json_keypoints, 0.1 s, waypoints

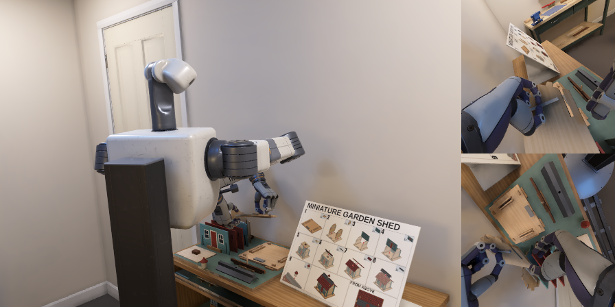R 439 -47 186, 94 -12 -33, -34 -8 -94, 22, tips 15 28 125, 24 65 125, 6 65 125, -10 40 66, -22 39 60. L 499 -140 172, -21 7 -97, 45 89 -3, 0, tips 18 -35 107, 22 -51 108, 7 -45 62, -10 -43 56, -22 -42 51. Base. Camera -943 -630 668, 91 39 -15, 38 -92 -7
{"right": {"points": [326.5, -32.9, 226.4, 446.0, -45.3, 206.0, 431.6, -48.8, 166.8], "thumb": [14.9, 28.1, 124.5], "index": [23.6, 65.2, 124.9], "middle": [6.0, 64.8, 125.2], "ring": [-9.9, 40.2, 66.4], "little": [-21.5, 39.1, 60.0]}, "left": {"points": [524.7, -148.6, 289.1, 503.6, -131.2, 171.8, 494.6, -149.1, 172.5], "thumb": [17.9, -35.5, 106.9], "index": [22.4, -51.2, 107.7], "middle": [6.7, -45.4, 62.5], "ring": [-10.2, -43.0, 55.9], "little": [-22.0, -41.5, 51.0]}, "base": [0.0, 0.0, 0.000]}

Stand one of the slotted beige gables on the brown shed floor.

{"right": {"points": [355.9, -35.7, 219.9, 474.8, -48.5, 197.0, 459.6, -51.0, 157.8], "thumb": [15.1, 27.9, 124.6], "index": [23.6, 65.3, 124.9], "middle": [6.0, 65.0, 125.3], "ring": [-10.4, 39.9, 66.2], "little": [-21.6, 39.5, 59.9]}, "left": {"points": [524.8, -148.1, 289.1, 503.7, -131.5, 171.7, 495.0, -149.5, 172.4], "thumb": [20.9, -45.4, 100.9], "index": [20.5, -44.8, 103.0], "middle": [6.8, -45.5, 62.4], "ring": [-10.3, -43.2, 55.4], "little": [-21.3, -41.5, 52.0]}, "base": [0.2, -0.7, -0.001]}
